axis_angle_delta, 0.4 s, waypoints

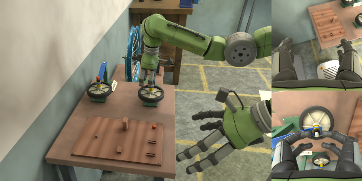R 501 -264 854, 8 0 -100, 7 100 0, 25, tips 19 -20 130, 18 20 130, -18 20 130, -18 -20 130. L 341 134 957, 69 -17 -70, -28 -96 -5, 126, tips 18 74 147, 18 -74 147, -18 -74 147, -18 74 147. Base. Camera 420 490 1333, 14 -82 -56, -99 -17 -1

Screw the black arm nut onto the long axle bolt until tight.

right position: -0.6 1.4 0.0; rotation: 0.00 -0.01 1.00 49.2; gripper: 2.5; thumb: 0.0 0.0 0.0; index: 0.0 0.0 0.0; middle: 0.0 0.0 0.0; ring: 0.0 0.0 0.0
left position: 0.0 0.0 0.0; rotation: 0.26 -0.97 0.00 0.1
base: 0.0 0.0 0.0
